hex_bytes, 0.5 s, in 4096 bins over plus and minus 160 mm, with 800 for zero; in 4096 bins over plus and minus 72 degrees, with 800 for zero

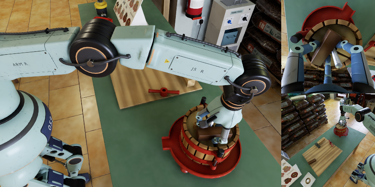R 212 572 356, -10 99 6, -7 -6 100, 45, tips 0 -34 147, 26 14 146, -25 14 146. Base. Camera 1491, -2 74 67, 100 3 0

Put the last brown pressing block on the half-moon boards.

8AE95F4CB8067F87B1A9F80080080080480E80A8447E37FE800800800
